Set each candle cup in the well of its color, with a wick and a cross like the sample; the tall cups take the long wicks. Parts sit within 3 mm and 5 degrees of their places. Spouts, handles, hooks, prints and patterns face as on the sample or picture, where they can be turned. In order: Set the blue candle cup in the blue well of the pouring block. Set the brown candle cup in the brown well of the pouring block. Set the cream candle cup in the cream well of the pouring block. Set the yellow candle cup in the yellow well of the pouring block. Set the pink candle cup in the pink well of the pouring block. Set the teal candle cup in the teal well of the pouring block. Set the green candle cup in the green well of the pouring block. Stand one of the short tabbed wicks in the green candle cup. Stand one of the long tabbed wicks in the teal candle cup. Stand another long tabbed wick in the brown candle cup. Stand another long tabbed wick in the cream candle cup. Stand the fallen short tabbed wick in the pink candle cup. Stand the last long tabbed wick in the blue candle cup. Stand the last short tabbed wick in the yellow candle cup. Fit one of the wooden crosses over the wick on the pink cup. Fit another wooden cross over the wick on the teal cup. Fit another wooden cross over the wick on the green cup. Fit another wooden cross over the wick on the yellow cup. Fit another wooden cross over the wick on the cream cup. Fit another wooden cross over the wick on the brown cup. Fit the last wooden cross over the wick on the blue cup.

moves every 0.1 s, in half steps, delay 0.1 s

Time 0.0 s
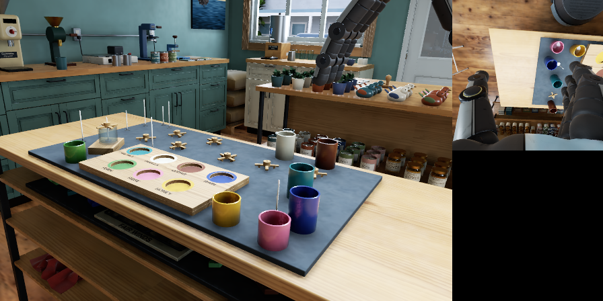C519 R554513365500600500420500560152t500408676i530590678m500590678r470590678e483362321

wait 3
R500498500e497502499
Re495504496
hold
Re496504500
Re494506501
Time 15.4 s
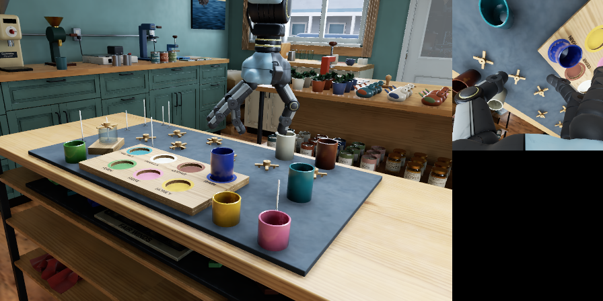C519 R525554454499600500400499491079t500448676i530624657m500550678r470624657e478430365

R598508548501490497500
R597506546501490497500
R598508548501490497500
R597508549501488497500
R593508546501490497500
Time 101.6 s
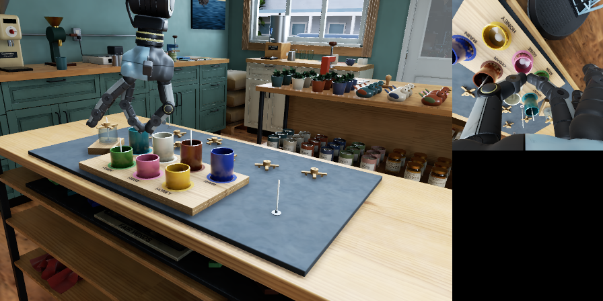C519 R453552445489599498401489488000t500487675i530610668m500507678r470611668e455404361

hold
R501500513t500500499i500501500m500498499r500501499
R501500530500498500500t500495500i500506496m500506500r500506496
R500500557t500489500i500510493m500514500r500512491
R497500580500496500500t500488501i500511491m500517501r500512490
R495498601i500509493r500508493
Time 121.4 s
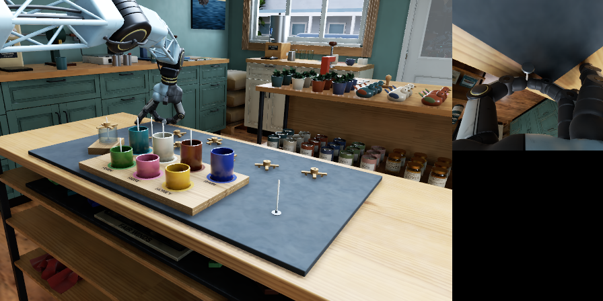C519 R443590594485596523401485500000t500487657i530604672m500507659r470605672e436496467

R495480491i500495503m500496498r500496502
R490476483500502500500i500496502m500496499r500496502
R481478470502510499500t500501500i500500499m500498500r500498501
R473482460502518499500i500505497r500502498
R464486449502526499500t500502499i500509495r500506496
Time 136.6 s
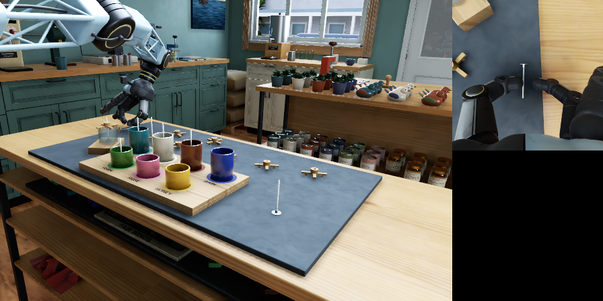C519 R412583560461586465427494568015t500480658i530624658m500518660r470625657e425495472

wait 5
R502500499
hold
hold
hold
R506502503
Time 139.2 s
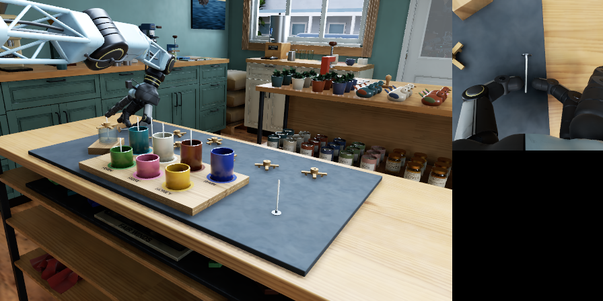C519 R415587562461585465427495569014t500480658i530624658m500517660r470625657e419507474

Rt500504500m500495500
Rt500504500m500495500
Rm500495500
Rt500504500m500495500
Rt500504500m500497500
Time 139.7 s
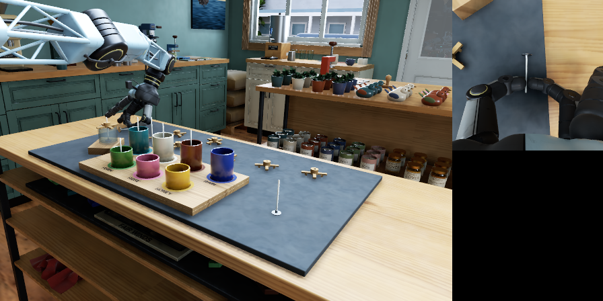C519 R415587562461585465427495569000t500486658i530624658m500510660r470625657e419508475

Rt500504500
Rt500500499m500497498r500499501
Rt500501499i500498502m500495498r500494505
Ri500496504r500493506
Ri500494505m500496498r500493506
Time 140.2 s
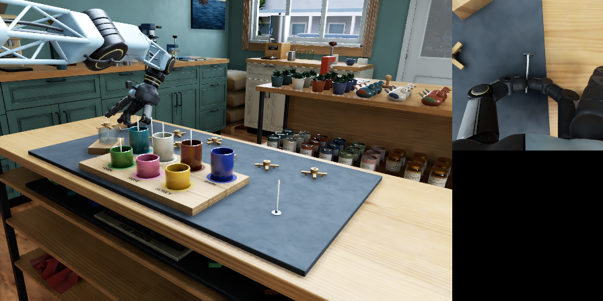C519 R415588562461585465427495569000t500488658i530624658m500508660r470624658e419508475

R500500500502500499500t500502498i500495504m500495497r500492506
Rt500502499i500496503m500496498r500493505
R499498498503500498500i500496503
R499498498507500496500i500496503r500496502
R501494497508500493500i500496503r500497502e548456480
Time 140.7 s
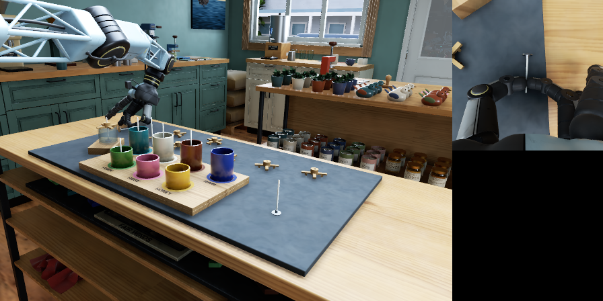C519 R415588562462586466427495568000t500487658i530617664m500507660r470613666e421505474

R501494497509500492500
R499496498509500492500i500497502
R501494497511500491500
R501492497513500490500i500498501r500499501
R501492497514500488500i500498501
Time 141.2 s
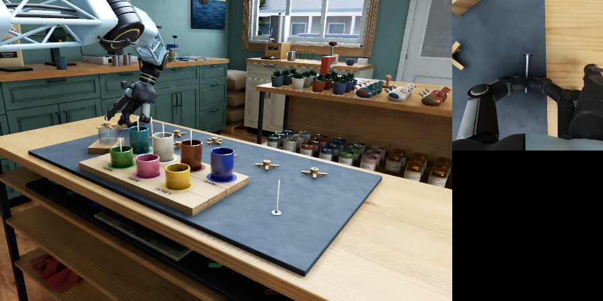C519 R415587561468591473427494568000t500487658i530612667m500507660r470610668e432494469

R498492497515500487500
R498492497516500488500
R498490497518500487500
R497492495517502486500i500499500
R497490495519500485500i500498501m500495497r500498501
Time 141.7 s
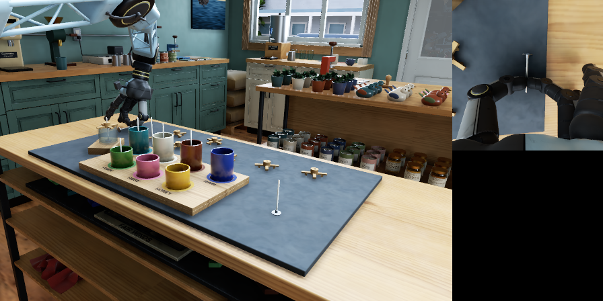C519 R415585561479597485426494567000t500487658i530610668m500507660r470610669e439479463

R497490495521500484500t500503498i500496503r500496502
R497490495521500484500i500494504m500494496r500495503
R496490493520500482500t500504498i500492505r500493504
R494490494520500482500r500492504
R494488494521500484500t500503498i500495502m500494497
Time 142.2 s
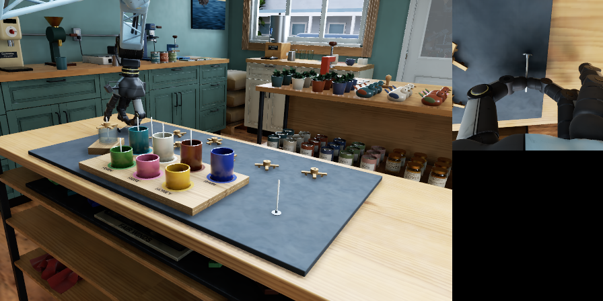C519 R414583560493600502426494566000t500487658i530604672m500507660r470604671e441464457

R495488491521500484500m500495497
R495490491520500482500t500503499i500500499r500501500
R493490492520500482500t500502499i500505498m500496498r500505498
R494492494519500485500t500503499i500505497
R493494492517498486500i500503499m500495497e450450496
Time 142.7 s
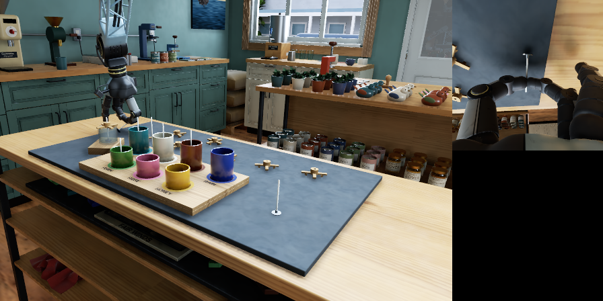C519 R413580559509598520425494566000t500487658i530600673m500507660r470601673e435448454

R493500492514498488500t500503498i500499501m500494497r500499500e421444506
R494496494512500489500t500504498i500496502r500497501e391436511
R499490498508502491500i500494503r500496502e396446511
R501492497506502494500r500495503e422464508
R502496499t500503498i500496502r500495502e456482504
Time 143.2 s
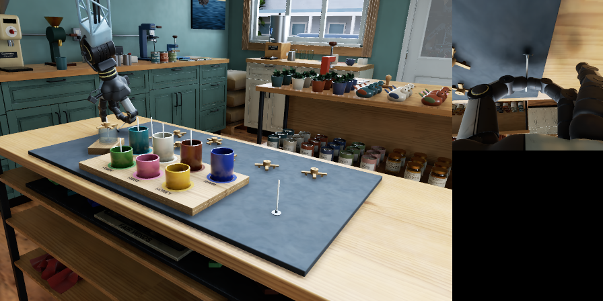C519 R412579558519593531424494564000t500487658i530600674m500507661r470601673e415434455

R500498500501500497500t500502499i500499500m500496498r500499500e480492502
Ri500505497r500506497e496500500
Ri500509495r500510495
Ri500510495r500509495
Ri500508496r500507496
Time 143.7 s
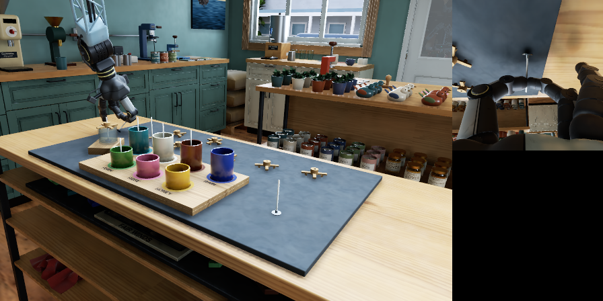C519 R412579558521592532424494565000t500487658i530601673m500507661r470602673e409431456

hold
R499500498r500503498e484494500
R498498497503500498500i500501499e462486501
R494500494504498495500e431480504
R494498494508498493500i500501499e405478507
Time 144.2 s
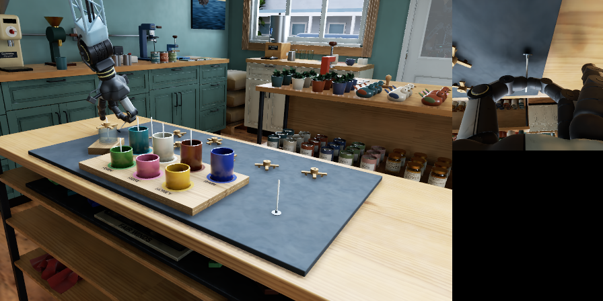C519 R412579558521592533424494564000t500487658i530609669m500507661r470609669e406430456

R498494497509498492500e389480507
R498492497509500492500i500499500
R498494497509500492500t500503498i500497502m500495497r500498502
R498496497508498491500i500495503r500495503
R495494496510498490500i500494504m500494496r500492504
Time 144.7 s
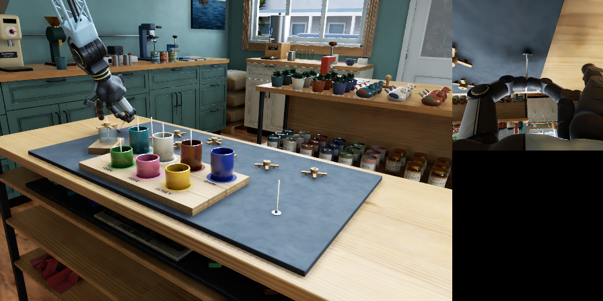C519 R411578557525588540423494563000t500487658i530609669m500507661r470610668e381426458

R494494494510498490500t500504498i500492504m500493496r500493504
R494494494510498490500i500492504r500492504
R496498493510500490500i500493504r500493503
R494498494512500489500i500495503r500494503
R492498493514498488500
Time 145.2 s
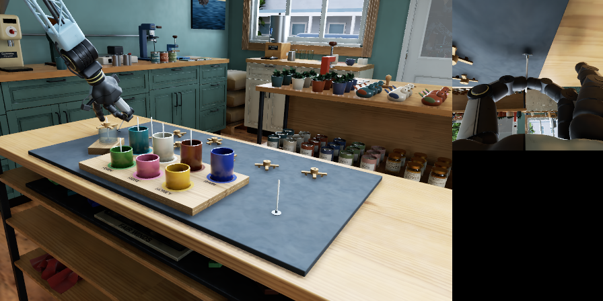C519 R410577556531582548421494561000t500488658i530598674m500507660r470598674e353430458

R492496491514498488500i500498501e380552492
R494498490514498488500
R494498490513498490500i500499500r500499500
R490498490513498490500
R492498491511500491500
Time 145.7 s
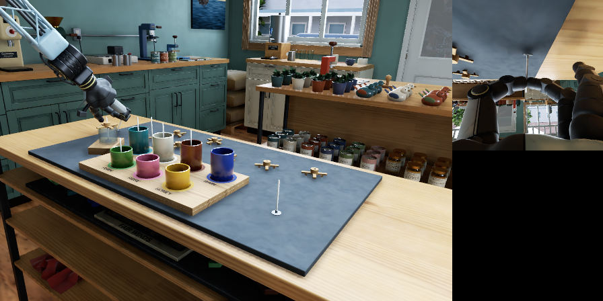C519 R408576554537573557419495559000t500488658i530595676m500507660r470595676e326442456

R492500491510500490500
R492500491508500491500
R492500491506498494500
R493500492505498497500t500503498m500494497r500501500
R498502492503500498500t500502499i500505498m500496498r500505498
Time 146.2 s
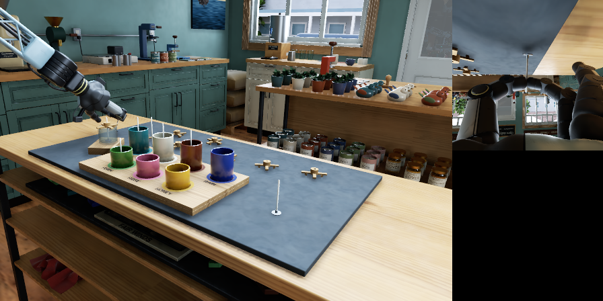C519 R406575552541566563418495557000t500488658i530595676m500507660r470594676e310453453

R497502495i500509496r500509496
R498500497501500497500i500511494r500510495
Ri500509495r500509495
Ri500507496r500507496
R499500498
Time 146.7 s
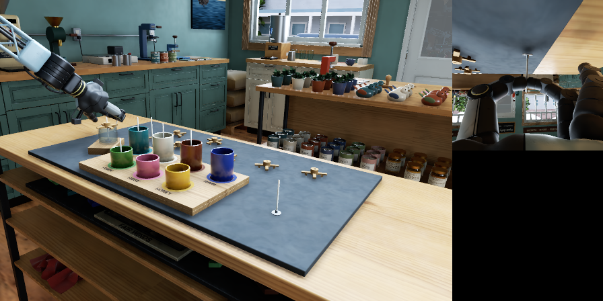C519 R405576551542564565418496557000t500487658i530605671m500507661r470605671e306456451

Rr500503498
Ri500502499
hold
hold
R500500500502498499500
R499500498503494498500
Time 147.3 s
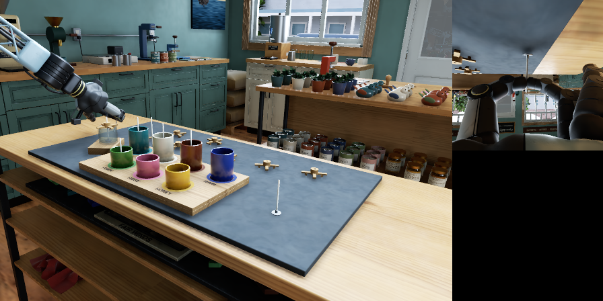C519 R405576551542564565418496557000t500487658i530611668m500507661r470610668e306457451

R499500498505488497500e478532498
R498498497507486496500
R499500494508484493500e465560495
R497500495508482493500e459572493
R498500497509482495500e462574494
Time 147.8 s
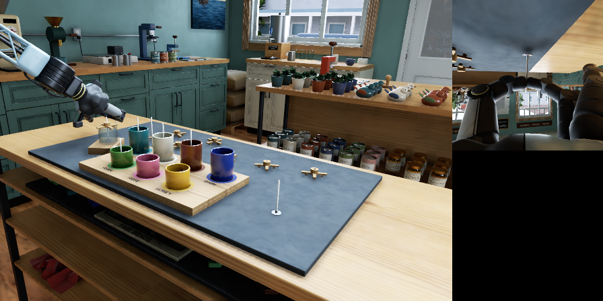C519 R404576550537560571413496549000t500487658i530611668m500507661r470610668e300464450

R499498498507484496500e473566497
R501498497505488497500
R499498498503492498500
hold
hold
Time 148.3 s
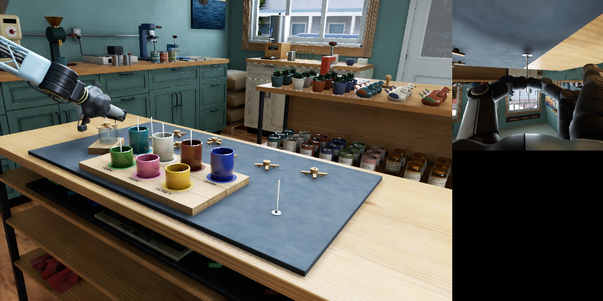C519 R404575550530555578407497537000t500487658i530611668m500507661r470610668e295477450

R500500500
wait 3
R499502498
hold
R499502498
hold
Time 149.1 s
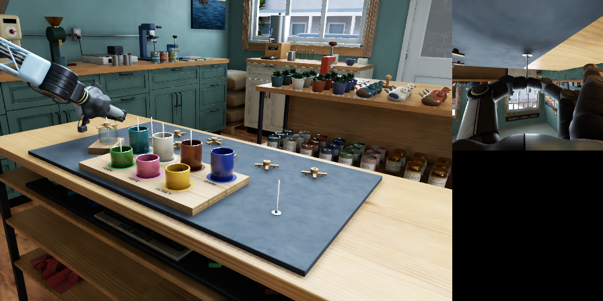C519 R404576550529555578407497537000t500487658i530611668m500507661r470610668e294478450

R502502499
hold
R500500500
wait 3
Rt500501500i500507495m500500499r500507495
Rt500499500i500510492m500502500r500511492
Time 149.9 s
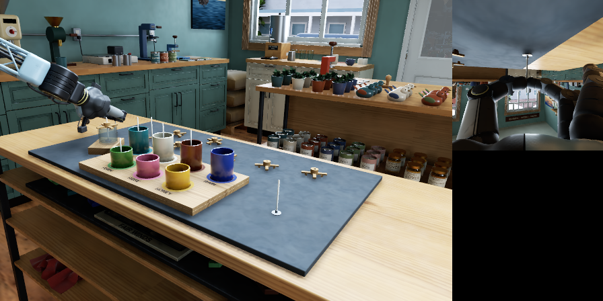C519 R404576550529555578407497537000t500487658i530611668m500507661r470610668e294478450

Rt500496500i500511491m500505500r500511492
Rt500493500i500508493m500508500r500508494
Rt500490500i500505496m500510500r500505496
Rt500489500i500503498m500511500
Rt500492500
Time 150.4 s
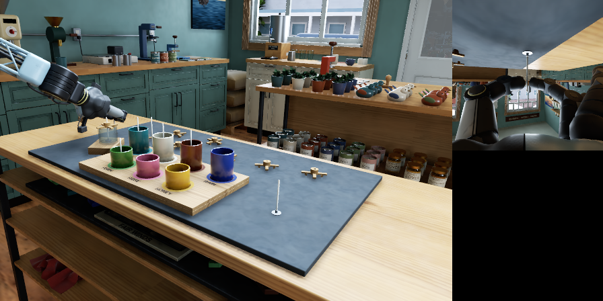C519 R404576550529555578407497537009t500482658i530623658m500514660r470623658e294478450

Rt500496500r500501499
Rt500499500
hold
hold
hold
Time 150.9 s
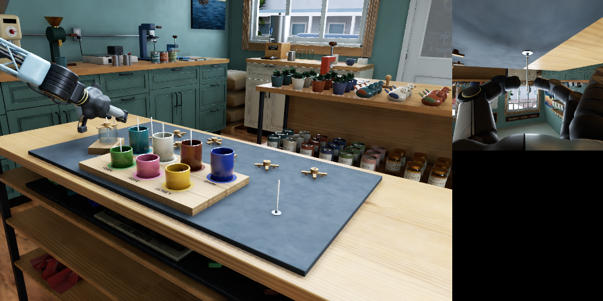C519 R404576550529555578407497537024t500475658i530625657m500522661r470625657e294478450

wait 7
R502496499e496500498
R501492497
R501486497498500501500
R501478497498502501500e516450500
R502468499495504503500e532414500
R502462499490504506500
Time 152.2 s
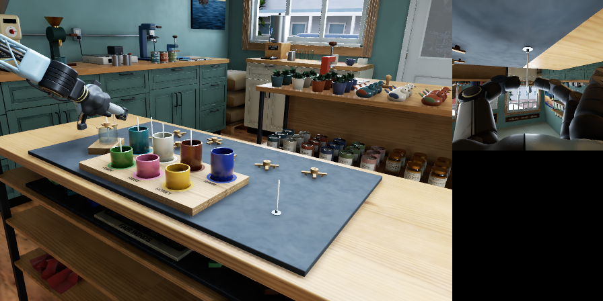C519 R404573549530556578407497537024t500475658i530625657m500522661r470625657e295474449

R502458499486504508500
R502460499483506510500
R499466498483506510500
R502470499483504507500
R502478499485504506500
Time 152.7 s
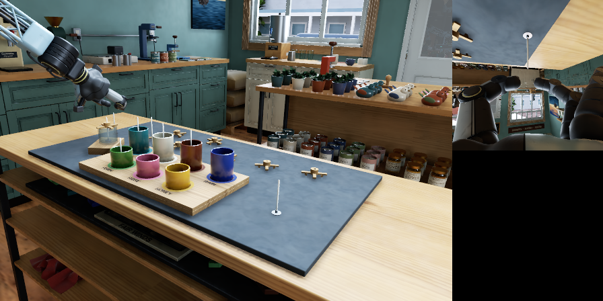C519 R404564549529566570409496542024t500475658i530624657m500522661r470625657e309446448

R500484500490502506500
R500492500
hold
hold
hold
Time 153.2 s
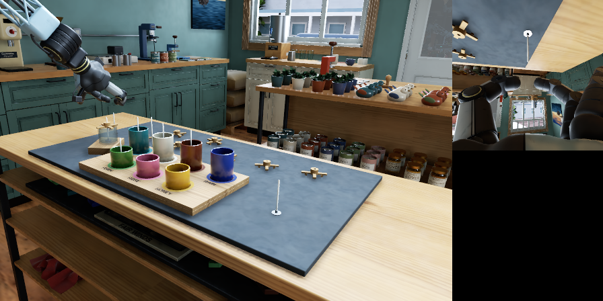C519 R404561549528571564410496543024t500475658i530624657m500522661r470625657e320433447

hold
hold
Rt500498503m500503502
Rt500484514m500517513
Rt500462521m500542520
Rt500446516m500555515
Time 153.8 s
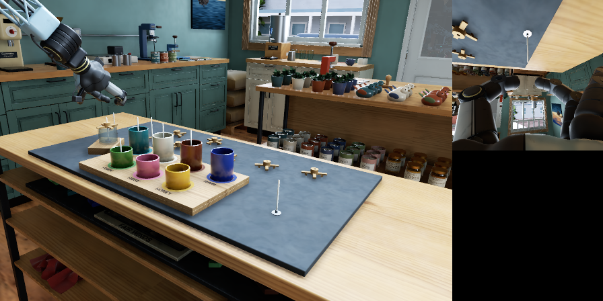C519 R404561549528571564410496543032t500471662i530624657m500527665r470625657e321433447

Rt500448505m500549504
Rt500469499m500530498
Rt500482496
hold
hold
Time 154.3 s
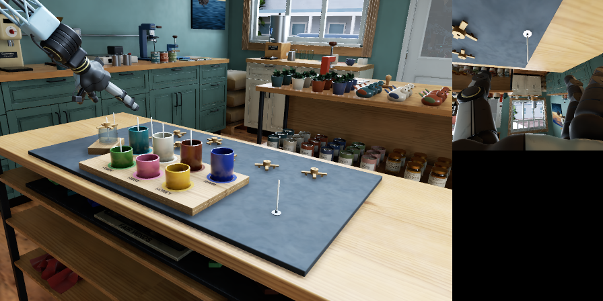C519 R404561549528571564410496543152t500412677i530624657m500590678r470625657e321433447

R502500499495502503500t500501500m500496500
R502496499490502506500t500506500m500493500
R504490500488502507500t500509500m500491500
R502490499488502507500t500511499m500490499
R497494499489502509500t500509499m500490499
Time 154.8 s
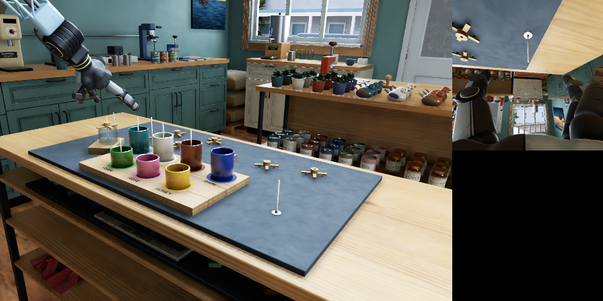C519 R404560549527575560411496545146t500414677i530624657m500583679r470625657e332424446

R501492502489502509500t500508499m500490499
R502496499489502509500t500507500m500490500
R501498497488502507500t500507500m500490500
R497496499491500508500t500507500m500489500
R499486503492500507500t500507500m500489500
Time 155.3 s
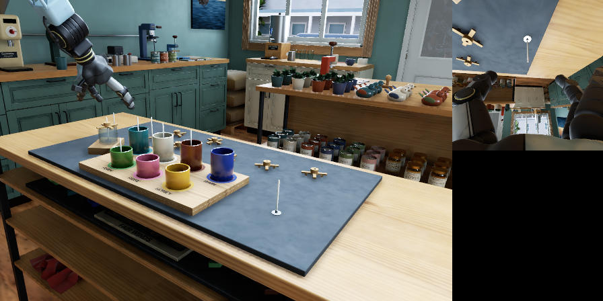C519 R404559548523582552412495548117t500427676i530624657m500567678r470625657e359412444

R500490500492502507500t500508500m500489500
R500496500492502507500t500508500m500488500
R500498500492500507500t500509500m500488500
R502492499491500508500t500509500m500488500
R501490497487502510500t500509500m500488500
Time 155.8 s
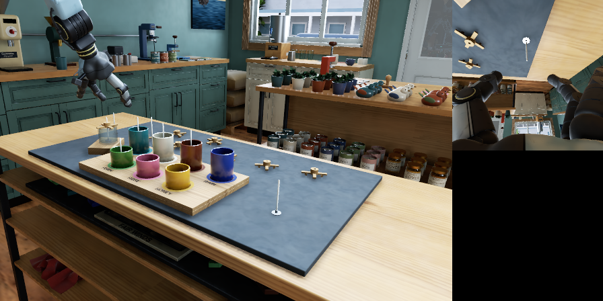C519 R404557549520586546413494549090t500437676i530624657m500550678r470625657e381409442

R500492496484504512500t500509500m500488500e581508493
R497496495483504514500t500509500m500488500e566512499
R495502496478504517500t500509500m500488500
R499512498472506520500t500510500m500488500
R503522501470508524500t500511500m500495500
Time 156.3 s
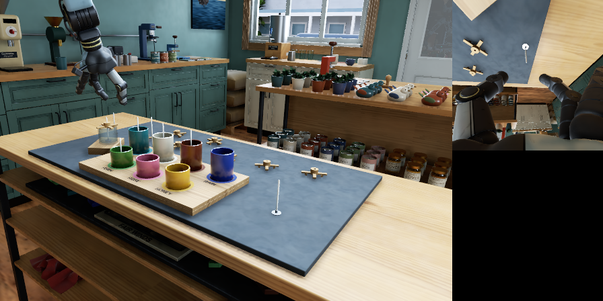C519 R403555548512594533415493553060t500449676i530624657m500532678r470625657e400411441

R501522502473508525500t500512500m500495500e590564525
R501518502475506521500t500512500e588564522
R503516501480504518500t500512500e577562518
R501516502485504513500t500513500e558550513
R500516500492502509500t500503499m500495499r500499501e540540510
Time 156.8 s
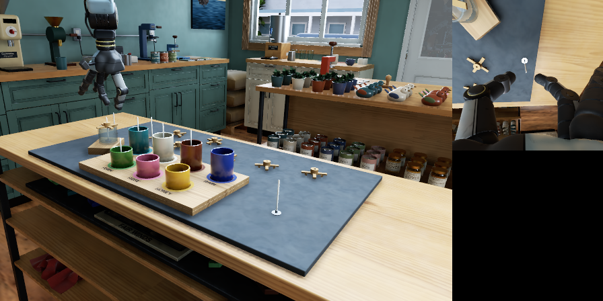C519 R403560547496599511420490559036t500465676i530624657m500524678r470625657e421425446

R501510502496502505500t500504498i500496504m500491497r500494505e522524506
Rt500503500i500500499m500501500r500500499e511512503
Rt500503500i500501499m500501500r500501499
Rt500505499i500498502m500497499r500498501
Rt500501500i500502499m500502501r500502499
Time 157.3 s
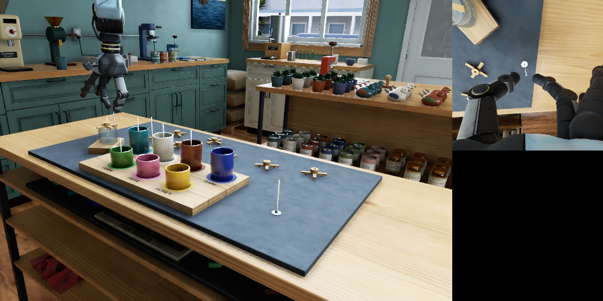C519 R403562547492599507421489561025t500473676i530623658m500521677r470623658e427431447

Rt500501500m500503501
Rt500500501
Ri500502498
Rt500499500
R501506502t500503500m500497500
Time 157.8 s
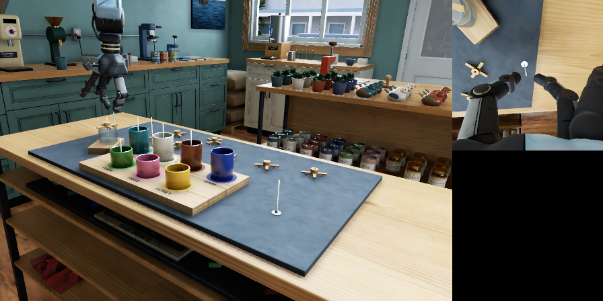C519 R403562547492599507421489561026t500474676i530623659m500523678r470625657e427430447

R503516505t500505500i500502498m500496500e510520510
R502528508m500496500e521532513
R504536507t500505500m500496500e522536515
R502536503500498500500t500505500m500496500
R500526500t500505500m500496500
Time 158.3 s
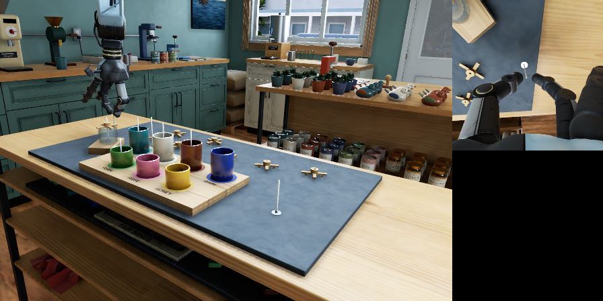C519 R404568549492599506421489561016t500479676i530622659m500518678r470625657e430436449

R499514498500500500500t500505500m500496500
R502504499t500505500m500496500
Rt500505500m500496500
Rt500505500m500496500
Rt500505500m500496500
